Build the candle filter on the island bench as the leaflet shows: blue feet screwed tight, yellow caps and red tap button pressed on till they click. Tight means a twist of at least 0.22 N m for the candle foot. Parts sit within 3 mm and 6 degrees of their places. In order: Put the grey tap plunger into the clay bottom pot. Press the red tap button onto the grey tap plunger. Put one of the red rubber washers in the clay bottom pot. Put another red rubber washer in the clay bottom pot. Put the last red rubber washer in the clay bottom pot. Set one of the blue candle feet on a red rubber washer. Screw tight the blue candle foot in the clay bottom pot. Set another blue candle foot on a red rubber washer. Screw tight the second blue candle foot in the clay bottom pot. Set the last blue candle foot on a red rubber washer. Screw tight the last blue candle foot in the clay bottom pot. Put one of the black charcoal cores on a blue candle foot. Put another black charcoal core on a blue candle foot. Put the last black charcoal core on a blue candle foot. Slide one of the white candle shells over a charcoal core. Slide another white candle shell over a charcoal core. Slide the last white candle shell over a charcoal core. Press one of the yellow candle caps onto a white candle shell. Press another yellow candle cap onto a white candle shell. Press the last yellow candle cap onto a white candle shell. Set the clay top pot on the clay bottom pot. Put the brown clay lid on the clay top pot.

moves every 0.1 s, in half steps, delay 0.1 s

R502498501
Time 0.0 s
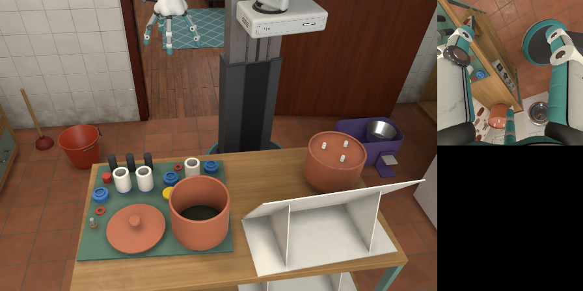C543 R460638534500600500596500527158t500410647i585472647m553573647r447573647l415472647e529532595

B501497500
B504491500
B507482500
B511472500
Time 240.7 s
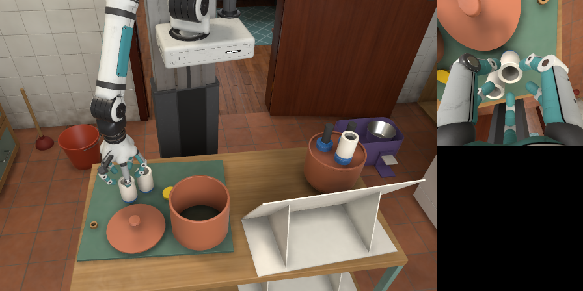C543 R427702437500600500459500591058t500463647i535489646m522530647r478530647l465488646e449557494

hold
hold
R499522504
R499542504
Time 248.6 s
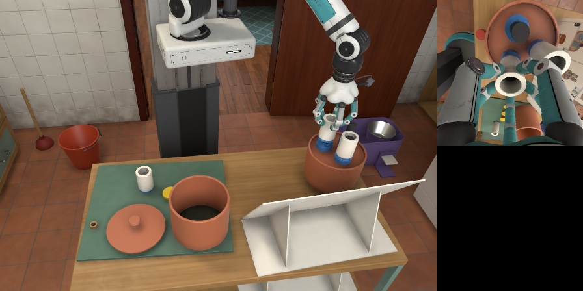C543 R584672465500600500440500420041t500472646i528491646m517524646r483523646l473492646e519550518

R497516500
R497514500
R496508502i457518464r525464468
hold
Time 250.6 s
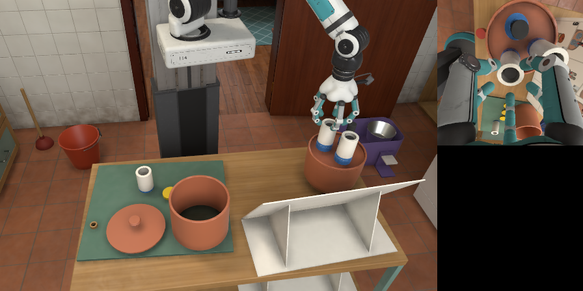C543 R581664465501600500440500420059t500463647i536489646m522531646r478530647l465489647e514546521

R415460492500506500500
R402496489500512500500
R397520488500518500500
R397530488502524501500
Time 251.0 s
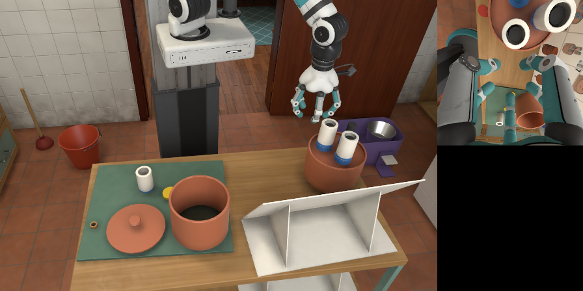C543 R562662463501600500434501425059t500463647i536489646m522531646r478530647l465489647e503540523

R398532491502526501500
R398530491500526500500
R396530489499526502500
R396530489499526502500
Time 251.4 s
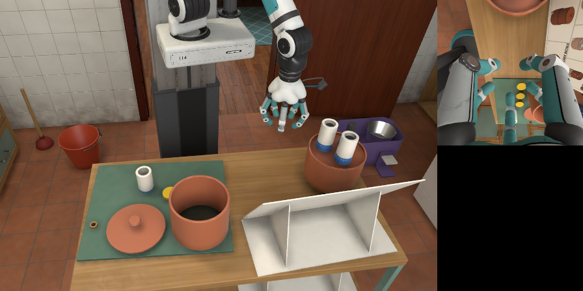C543 R540669460501600500421501439059t500463647i536489646m522531646r478530647l465489647e496538522

R398530491499526502500
R398530491500526500500
R396532489502524501500
R396532489500524503500
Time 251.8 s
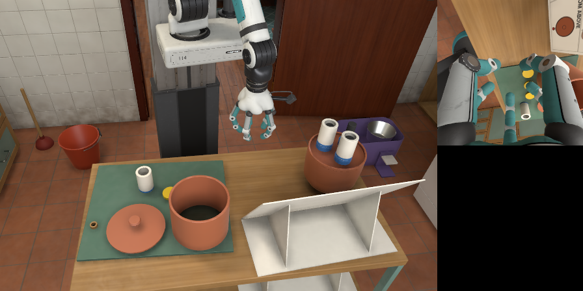C543 R518676458501600500411501455059t500463647i536489646m522531646r478530647l465489647e489537519

R399532489499526502500
R399530489499526502500
R396530489499526502500
R397530488499526502500
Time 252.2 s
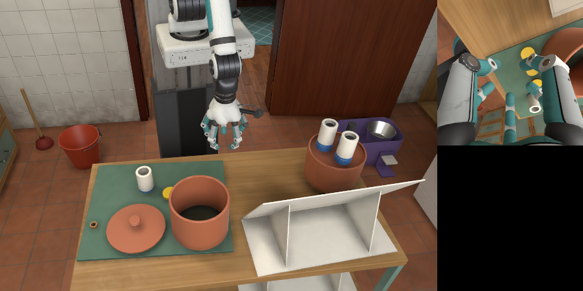C543 R497683455501600500404501473059t500463647i536489646m522531646r478530647l465489647e482538514

R398530491500526500500
R398530491500526500500
R398532491500526503500
R397532488500526503500
